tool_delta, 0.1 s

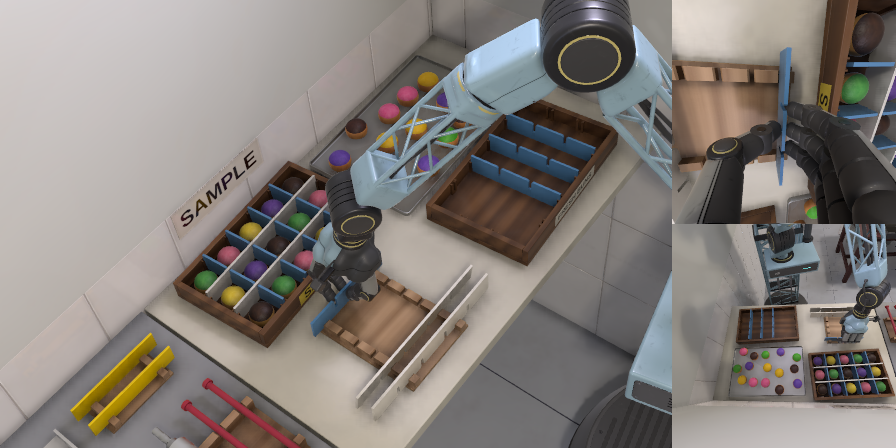R -165 1454 1049, -16 98 13, -75 -20 62, 2, tips 0 -15 177, 30 10 179, 0 10 179, -30 10 179. Base. Camera 1508, -10 77 63, 99 13 0

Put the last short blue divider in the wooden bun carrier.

R499500499500500500498t500509496i500496497m500497498r500496497
